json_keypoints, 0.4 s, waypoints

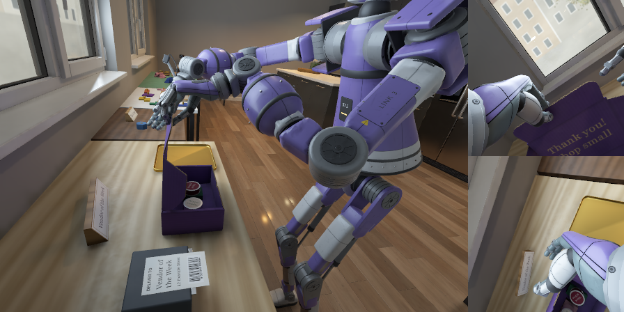R 617 -180 231, 44 80 -40, 27 -54 -79, 64, tips 15 8 125, 21 86 126, 4 87 125, -12 87 122. L 556 11 284, 49 0 -87, -87 0 -49, 0, tips 15 -37 124, 21 -50 126, 4 -51 123, -12 -51 121. Camera 535 592 461, -23 -87 -43, -97 21 10
{"right": {"points": [564.5, -277.0, 279.3, 605.5, -157.6, 264.2, 628.3, -203.3, 197.8], "thumb": [14.6, 7.5, 124.7], "index": [20.6, 86.1, 125.7], "middle": [3.9, 86.5, 125.4], "ring": [-12.3, 86.9, 121.9]}, "left": {"points": [497.8, 10.3, 388.3, 547.7, 10.5, 278.7, 565.1, 10.6, 288.4], "thumb": [15.4, -37.0, 124.4], "index": [21.5, -50.1, 125.5], "middle": [4.0, -51.3, 123.4], "ring": [-12.4, -51.2, 121.3]}}

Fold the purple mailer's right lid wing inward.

{"right": {"points": [561.0, -267.8, 276.2, 602.3, -148.3, 261.9, 625.5, -194.5, 194.4], "thumb": [15.5, 6.9, 124.9], "index": [20.6, 85.9, 125.7], "middle": [3.8, 86.1, 125.4], "ring": [-12.4, 86.7, 121.9]}, "left": {"points": [449.0, 10.3, 346.1, 531.9, 10.8, 258.8, 545.2, 10.9, 273.7], "thumb": [18.0, -60.0, 114.9], "index": [19.7, -40.2, 121.5], "middle": [4.1, -49.9, 122.9], "ring": [-11.6, -48.5, 119.9]}}
